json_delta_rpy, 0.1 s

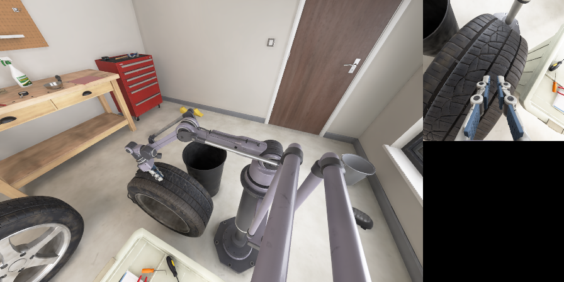R 529 82 696, -41 -9 -91, -53 83 16, 13. Camera 37 403 1396, 33 -69 -64, -90 -43 0

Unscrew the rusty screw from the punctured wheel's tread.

{"arm": {"position": {"x": 0.1, "y": -0.7, "z": 0.0}, "rotation": {"roll": 1.0, "pitch": 0.0, "yaw": -7.5}}}
